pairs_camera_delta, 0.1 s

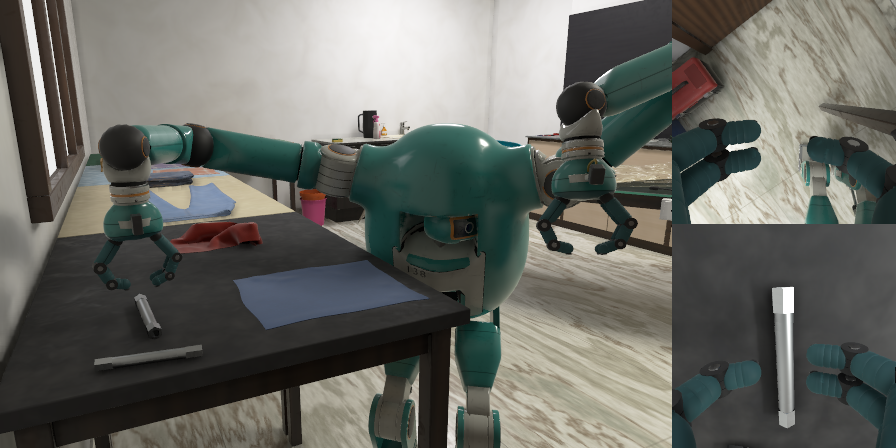R -329 106 850, 2 97 25, 87 -14 48, 32, tips 0 -25 130, 12 24 131, -12 24 131. L 386 48 779, 1 100 -4, -97 2 26, 32, tips 0 25 129, 12 -24 130, -12 -24 130. Base. Camera 1188, -2 -97 -24

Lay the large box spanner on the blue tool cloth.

R: position x=+10 y=+35 z=-11 rotation rx=+0.0 ry=+1.5 rz=+0.4 grip=+1 thumb thumb_x=+0 thumb_y=+0 thumb_z=+1 index index_x=+0 index_y=+0 index_z=+0 middle middle_x=+0 middle_y=+1 middle_z=-1 | L: position x=+0 y=+0 z=+0 grip=-1 thumb thumb_x=+0 thumb_y=+0 thumb_z=+0 index index_x=+0 index_y=+0 index_z=+0 middle middle_x=+0 middle_y=+0 middle_z=+0 | base forward=+0 left=+0 turn_left=+0.0
